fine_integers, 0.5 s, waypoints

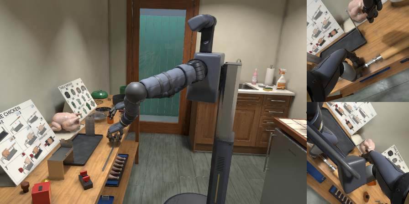R 542 152 114, 23 -6 -97, 83 54 16, 93, tips 15 -7 124, 21 100 126, 4 101 126, -12 102 122, -28 101 104. L 495 268 24, 3 -11 -99, -94 -33 1, 22, tips 15 -28 124, 24 -65 125, 7 -65 125, -10 -40 67, -21 -39 60. Base. Camera -153 1312 613, 35 -90 -27, -93 -38 4
54219,15233,11383,14092,25439,809,9253,1490,-724,12450,2084,9954,12619,402,10105,12560,-1245,10171,12166,-2821,10088,10418,49520,26845,2350,24977,-17750,1447,2167,1483,-2842,12433,2365,-6493,12507,652,-6525,12524,-996,-4039,6660,-2078,-3889,5956,0,0,0

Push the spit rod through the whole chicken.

54200,15246,10567,14054,25403,756,9275,1505,-732,12460,2085,10150,12602,400,10066,12567,-1247,10154,12169,-2816,10138,10422,49532,26847,1436,24994,-17747,1481,2133,1461,-2842,12459,2363,-6499,12505,648,-6481,12548,-1002,-4043,6672,-2043,-3891,5934,1,0,1
